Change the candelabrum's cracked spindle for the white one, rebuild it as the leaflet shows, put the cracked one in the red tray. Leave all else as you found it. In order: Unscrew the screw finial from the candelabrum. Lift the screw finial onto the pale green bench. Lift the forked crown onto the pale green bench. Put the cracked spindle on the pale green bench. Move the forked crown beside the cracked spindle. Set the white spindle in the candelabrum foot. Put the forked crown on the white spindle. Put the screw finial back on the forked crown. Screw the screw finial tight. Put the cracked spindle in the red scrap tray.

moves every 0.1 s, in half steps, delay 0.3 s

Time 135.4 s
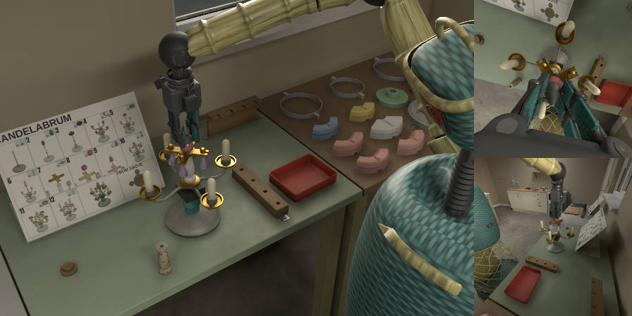C537 R464689523500600499583501555027e579600542

R500482500
R500462498
R498436496e509482489
R497422492e510480485
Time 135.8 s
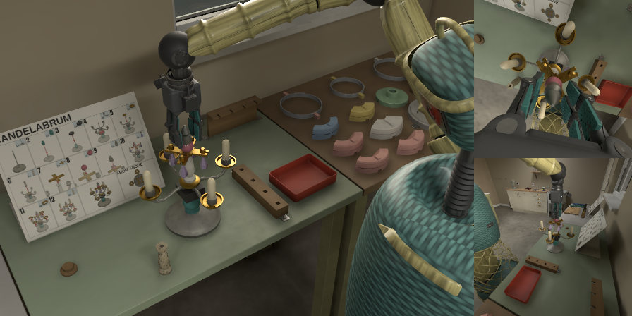C537 R464688523500600499583501556057e579599542

R492430479e502480480
R490454461e488482475
R480484436e473486467
R474514415e459490464
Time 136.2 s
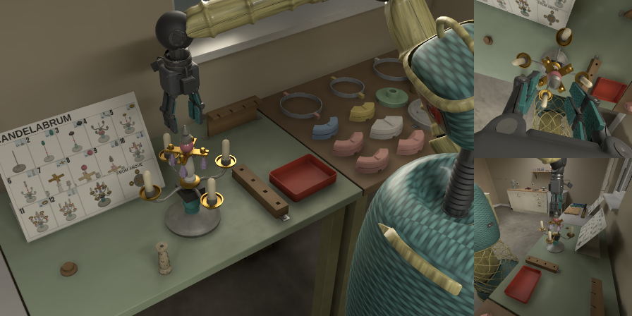C537 R463675522500600499583501556056e581596540

R471546403e447498463
R470566401e441504464
R473582407500500500500e437514466
R476592415e437518468
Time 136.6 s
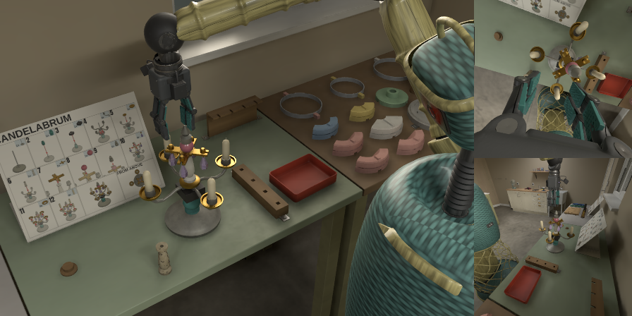C537 R458675504500600500583500556056e573593531

R479602424e436524472
R482608434e438530476
R485614446e438536480
R488616457e439538482
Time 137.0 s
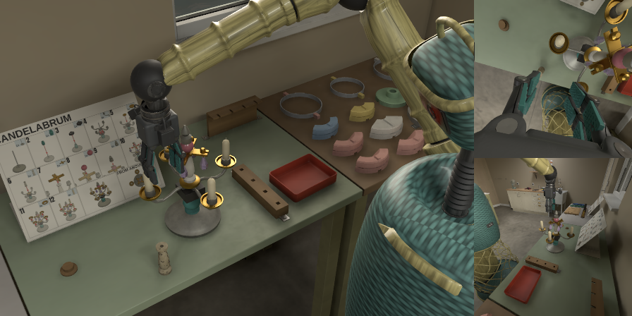C537 R452695486500600500583500556056e559597524

R491606469e449538487
R494590481e459536490
R499568490e470526495
R500544496e482518498
